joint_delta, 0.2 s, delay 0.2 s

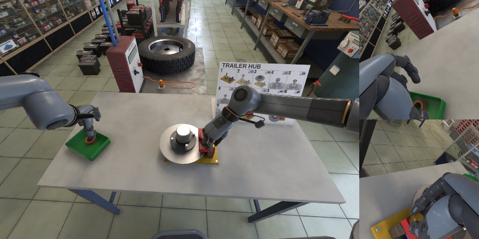R joints 65 73 -86 99 -51 61 85, 437 -147 966, 0 0 -100, -43 90 0, 10, tips 16 33 123, 25 59 125, 6 60 125, -14 43 56. L joints 110 101 -122 124 -119 49 -109, 490 303 1037, 1 0 -100, -97 -26 -1, 29, tips 18 -16 108, 27 -78 109, 6 -44 75, -13 -40 66. Torso joints 729. Head -2 49. Camera 128 -3 1481, 66 -2 -75, -4 -100 0

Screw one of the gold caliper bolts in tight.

R486613472639429230845490t501505499i500497499m500498499r500500500 L500498500499500500500501t500501500i500500500m500500500r500500500
